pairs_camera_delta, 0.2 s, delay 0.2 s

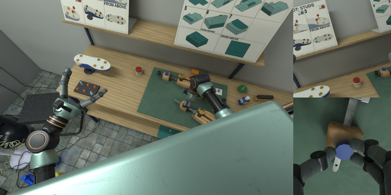R 249 30 875, -3 46 89, -33 83 -45, 18, tips 0 -17 144, 12 18 146, -12 19 147. L -229 -58 523, 43 -84 33, 87 48 9, 126, tips 0 75 145, 12 -74 147, -12 -74 147. Base. Camera 863, 0 -47 -88

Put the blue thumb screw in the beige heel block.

R: position x=+0 y=+1 z=+2 grip=-15 thumb thumb_x=+0 thumb_y=+5 thumb_z=-2 index index_x=+0 index_y=-5 index_z=-2 middle middle_x=+0 middle_y=-3 middle_z=-1 | base forward=+0 left=+0 turn_left=+0.0
